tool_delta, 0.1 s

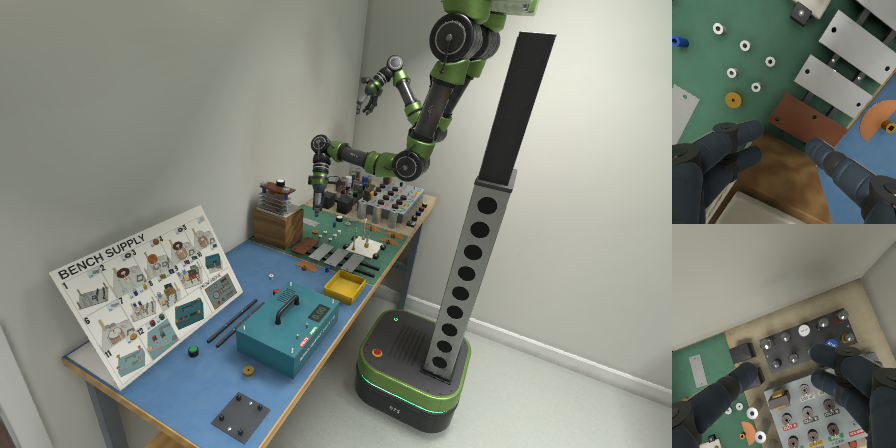R 153 314 1777, -31 93 21, 67 6 74, 42, tips 0 -30 145, 12 29 147, -12 29 146. L -17 604 1274, -1 100 1, -1 0 -100, 33, tips 0 26 145, 12 -25 147, -12 -25 146. Base. Camera 1556, 4 46 89, 100 -9 0

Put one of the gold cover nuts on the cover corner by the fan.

R500500500500500500499t500500500i500500500m500500500 L498455519500501538499t500500500i500501500m500500500 B500500500
